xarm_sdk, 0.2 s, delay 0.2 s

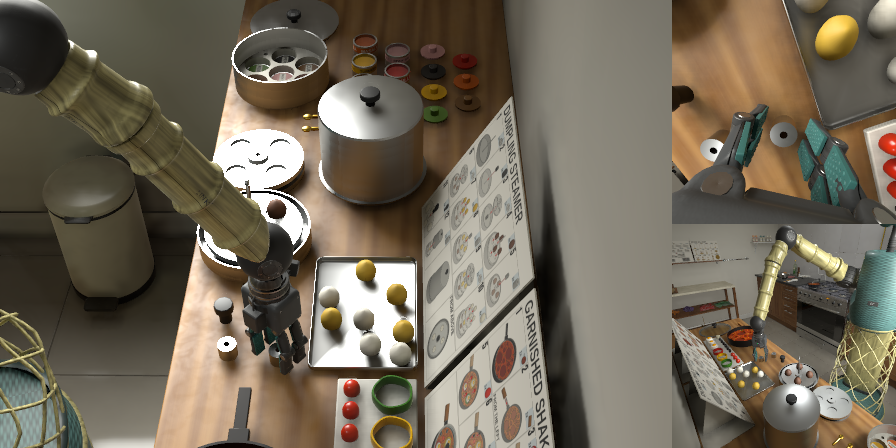R 724 -468 30, 0 1 -100, 57 -82 0, 51. Camera 621 -1546 1348, 14 70 -70, 97 -24 -5
arm.set_servo_cartesian([723.9, -468.0, 29.8, -179.8, -0.3, 34.7])
arm.set_gripper_position(390)

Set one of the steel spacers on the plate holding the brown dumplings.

arm.set_servo_cartesian([723.9, -468.4, 30.2, -179.8, -0.3, 34.7])
arm.set_gripper_position(101)
